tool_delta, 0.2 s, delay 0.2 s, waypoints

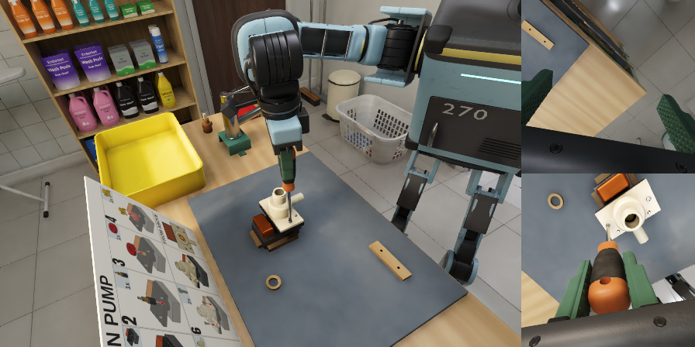R 17 376 447, 4 100 0, -13 1 99, 32. L 431 261 307, 0 100 0, 84 0 -54, 110. Base. Camera 620, -5 66 75, 100 8 0

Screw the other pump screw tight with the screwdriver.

R501502503503499558490 L500500500500500500500 B500500500
